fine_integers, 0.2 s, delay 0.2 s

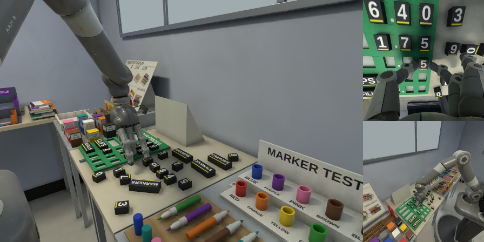R 509 258 893, -1 -7 -100, -13 -99 8, 27, tips 0 -25 176, 30 96 176, 0 25 178, -30 94 176. Base. Camera 152 -437 1253, 64 70 -32, 73 -68 -3
50852,25795,89325,30598,-2019,-59,2700,0,-2546,17596,3034,9597,17630,0,2484,17802,-3034,9449,17618,0,0,0

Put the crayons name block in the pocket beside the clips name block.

53110,22986,91437,30337,-4515,-126,4611,0,-3595,17594,3034,12009,16074,0,3341,17801,-3034,12032,16053,-5,-1,-3
